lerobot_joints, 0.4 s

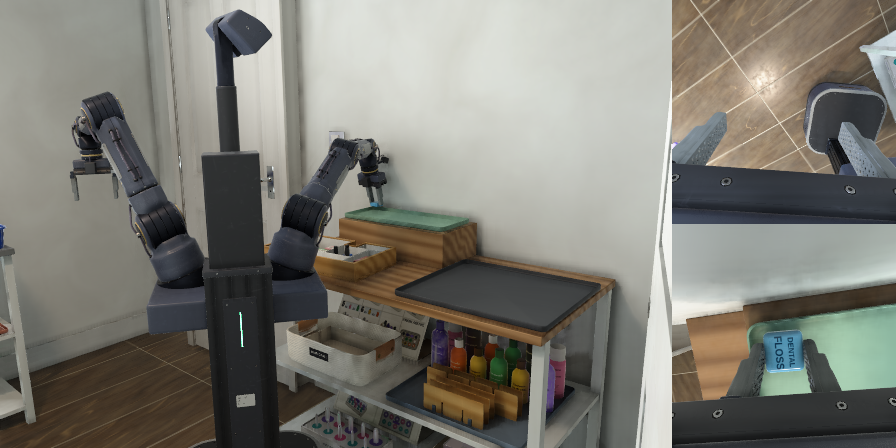R joints 24 53 -5 29 -21 75 30, 622 -563 166, 15 -22 -96, -83 -56 0, 37. L joints 19 8 -3 82 -18 82 -20, 400 436 275, 0 0 -100, 0 -100 0, 110. Torso joints 484. Base. Camera -1534 2 552, 96 -18 -21, -19 -98 -2
{"right_j1.pos": 23.5, "right_j2.pos": 53.2, "right_j3.pos": -5.0, "right_j4.pos": 28.9, "right_j5.pos": -21.3, "right_j6.pos": 75.4, "right_j7.pos": 29.7, "right_grip.pos": 34, "left_j1.pos": 18.6, "left_j2.pos": 8.5, "left_j3.pos": -2.9, "left_j4.pos": 82.5, "left_j5.pos": -18.3, "left_j6.pos": 81.9, "left_j7.pos": -20.0, "left_grip.pos": 100, "t1.pos": 483.7, "forward.pos": 0.0, "left.pos": 0.0, "turn_left.pos": 0.0}

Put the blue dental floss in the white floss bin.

{"right_j1.pos": 23.7, "right_j2.pos": 51.0, "right_j3.pos": -4.1, "right_j4.pos": 32.7, "right_j5.pos": -22.3, "right_j6.pos": 74.1, "right_j7.pos": 30.2, "right_grip.pos": 27, "left_j1.pos": 18.6, "left_j2.pos": 8.5, "left_j3.pos": -3.0, "left_j4.pos": 82.6, "left_j5.pos": -18.3, "left_j6.pos": 81.8, "left_j7.pos": -20.0, "left_grip.pos": 100, "t1.pos": 483.9, "forward.pos": 0.0, "left.pos": 0.1, "turn_left.pos": 0.0}
